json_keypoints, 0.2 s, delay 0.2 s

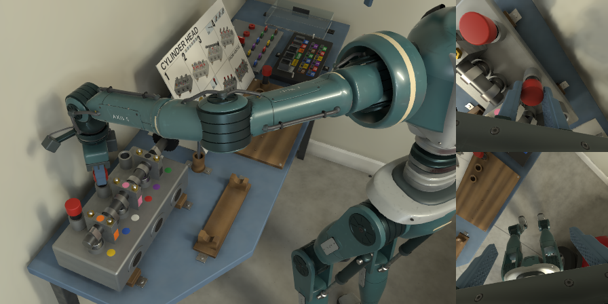R 340 -89 416, 0 1 -100, 0 -100 -1, 110. L 286 708 160, 1 0 -100, 98 -18 1, 30. Base. Camera -415 815 942, 59 -37 -72, -47 -88 7
{"right": {"points": [340.1, -89.7, 535.9, 340.3, -23.8, 416.3, 340.3, -153.8, 415.4]}, "left": {"points": [284.5, 707.1, 280.1, 310.6, 703.1, 160.4, 261.1, 712.0, 159.9]}, "base": [0.0, 0.0, 0.000]}

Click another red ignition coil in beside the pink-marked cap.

{"right": {"points": [341.6, -86.0, 535.6, 341.7, -20.6, 415.8, 341.7, -150.6, 415.4]}, "left": {"points": [286.4, 707.9, 257.2, 297.0, 705.8, 137.3, 276.5, 709.6, 137.2]}, "base": [0.0, -0.2, 0.000]}
